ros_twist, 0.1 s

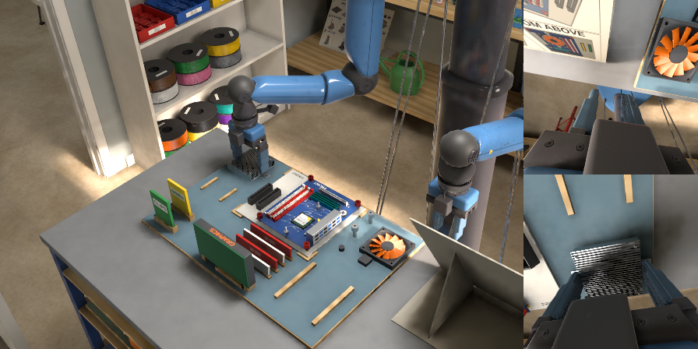R 362 -376 42, 0 0 -100, 1 -100 0, 94. L 290 193 85, 0 0 -100, 1 -100 0, 38. Base. Camera 1231 686 1088, -51 -59 -63, -71 70 -9

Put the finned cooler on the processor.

right_twist: {linear: {x: 0.000, y: 0.000, z: 0.000}, angular: {x: 0.00, y: 0.00, z: 0.00}}
right_gripper: {position: 0.080}
left_twist: {linear: {x: 0.000, y: 0.000, z: 0.000}, angular: {x: 0.00, y: 0.00, z: 0.00}}
left_gripper: {position: 0.038}
cmd_vel: {linear: {x: 0.000, y: 0.000}, angular: {z: 0.00}}
